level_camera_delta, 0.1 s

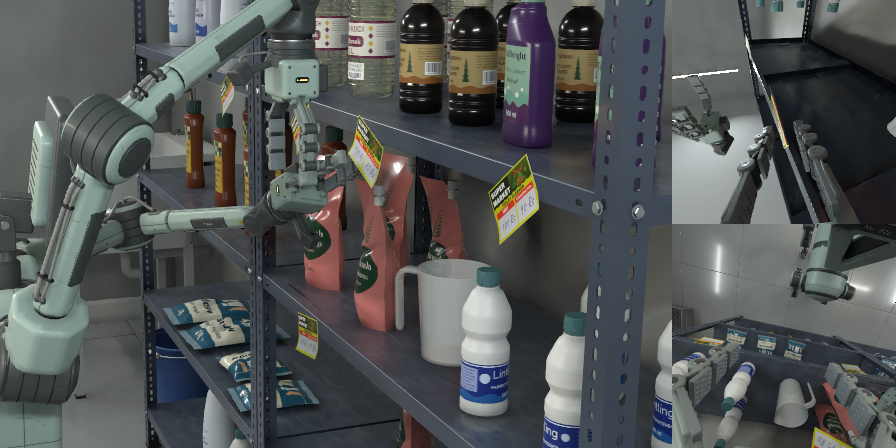R -58 279 1501, 0 100 0, -36 0 93, 116. L 20 299 1737, 58 -49 -65, 80 22 55, 30. Camera 987, 0 22 97, 100 -1 0

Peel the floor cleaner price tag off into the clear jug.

L500500500500500500470
